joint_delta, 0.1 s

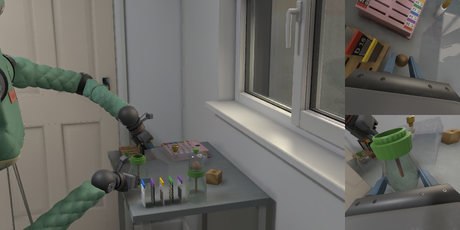R joints -9 20 -21 128 -146 38 -17, 594 -47 37, 72 64 -26, 67 -75 0, 78. L joints 68 48 -90 123 -144 85 93, 701 177 65, 52 13 -84, 25 -97 0, 34. Torso joints 708. Base. Camera 312 -1685 709, 24 94 -25, 97 -25 -2

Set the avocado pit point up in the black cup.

R500501500500501498500492 L525489516528533543505497 T501 B500500500
